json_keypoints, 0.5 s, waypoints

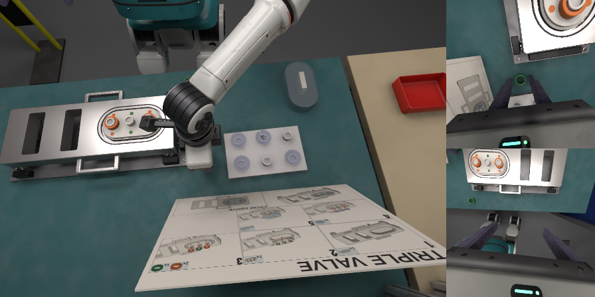R 300 -180 1119, 0 0 -100, 0 -100 0, 128. L 568 163 887, -1 0 -100, -99 -11 1, 47. Base. Camera 751 232 1476, -33 -4 -94, -3 100 -4
{"right": {"points": [300.1, -179.6, 1239.1, 300.0, -105.6, 1119.1, 300.1, -253.6, 1119.1]}, "left": {"points": [568.6, 162.9, 1006.7, 534.3, 159.3, 887.0, 600.8, 166.4, 886.4]}, "base": [0.0, 0.0, 0.000]}

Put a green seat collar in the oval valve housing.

{"right": {"points": [300.0, -179.6, 1239.1, 299.9, -105.6, 1119.2, 300.0, -253.6, 1119.1]}, "left": {"points": [568.4, 162.5, 994.9, 545.4, 160.0, 875.0, 590.0, 164.7, 874.7]}, "base": [-0.1, 0.0, 0.000]}
